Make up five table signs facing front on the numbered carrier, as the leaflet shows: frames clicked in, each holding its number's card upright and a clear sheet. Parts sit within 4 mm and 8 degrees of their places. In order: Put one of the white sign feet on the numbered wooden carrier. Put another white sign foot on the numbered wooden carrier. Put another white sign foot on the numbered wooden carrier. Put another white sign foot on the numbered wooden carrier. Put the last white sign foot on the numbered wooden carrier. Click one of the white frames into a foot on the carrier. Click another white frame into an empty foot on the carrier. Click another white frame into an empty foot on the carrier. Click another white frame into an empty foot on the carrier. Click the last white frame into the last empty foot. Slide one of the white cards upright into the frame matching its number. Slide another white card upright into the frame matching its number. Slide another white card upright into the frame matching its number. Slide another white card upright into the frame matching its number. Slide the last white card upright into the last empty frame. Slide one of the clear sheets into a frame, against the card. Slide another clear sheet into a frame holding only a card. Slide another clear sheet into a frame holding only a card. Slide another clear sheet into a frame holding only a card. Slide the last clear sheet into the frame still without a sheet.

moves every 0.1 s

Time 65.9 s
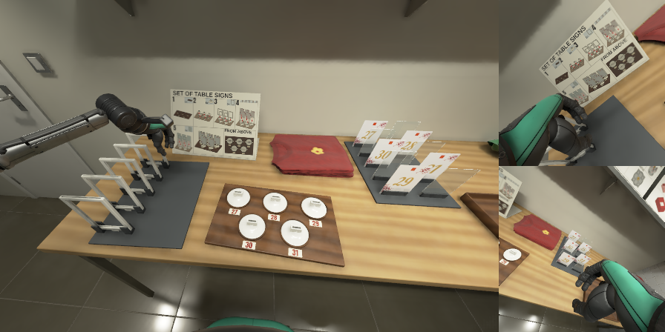C543 R622529276500600500529500596022t515528624i524565625m506565625r490540566l479539559e619536188 L427594375495600505490504401026t515474624i524432626m507433625r490460566l478461559e385548274 E504541

L452484530501498498500e502493505
L452485531501498498500e505493509
L453485531501499498500
L453489530501499497500
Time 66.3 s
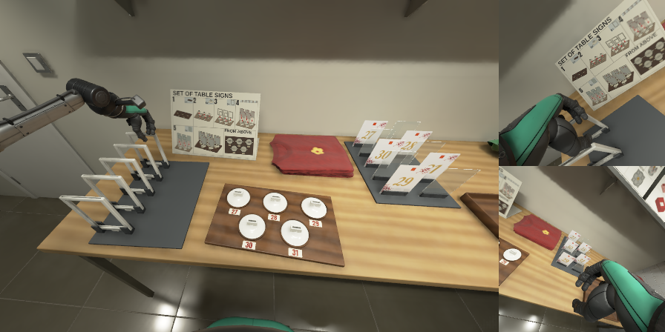C543 R622529276500600500529500596022t515528624i524565625m506565625r490540566l479539559e619536188 L408588387499600505492505400026t515474624i524432626m507433625r490460566l478461559e387545278 E504541

L454491529501498497500
L463495524
L474496518
L487498509
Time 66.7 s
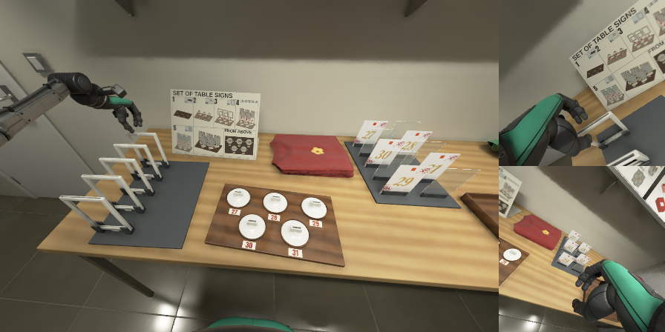C543 R622529276500600500529500596022t515528624i524565625m506565625r490540566l479539559e619536187 L395586396501600506494506400026t515474624i524432626m507433625r490460566l478461559e393545285 E504541

L495499503
hold
hold
hold
hold
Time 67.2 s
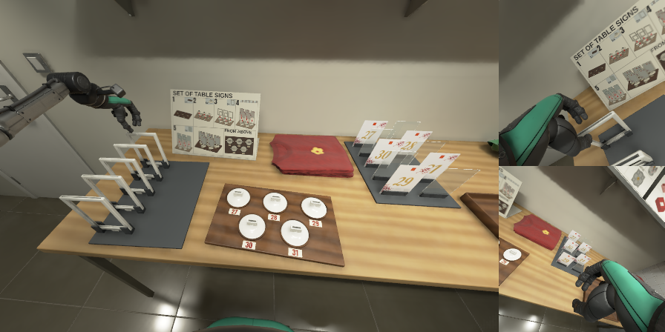C543 R622529276500600500529500596022t515528624i524565625m506565625r490540566l479539559e619536188 L394586397501600506494506400026t515474624i524432626m507433625r490460566l478461559e394545286 E504541

L504511505
L506521508t500498500i500504500m500503500
L506527508t500495500i500506500m500505500
L502523504i500506500m500505500
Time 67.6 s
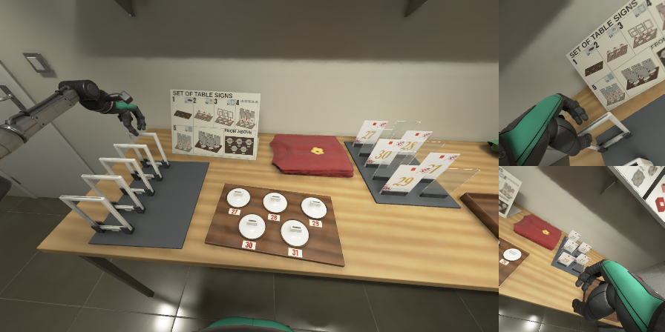C543 R622529276500600500529500596022t515528624i524565625m506565625r490540566l479539559e618536188 L396592399501600506494506400021t515472624i524436626m507435625r490460566l478461559e397547288 E504541

L501514501t500496500i500507500m500505500
L500505500t500496500i500507500m500505500
Lt500496500i500507500m500505500
Lt500496500i500507499m500506500
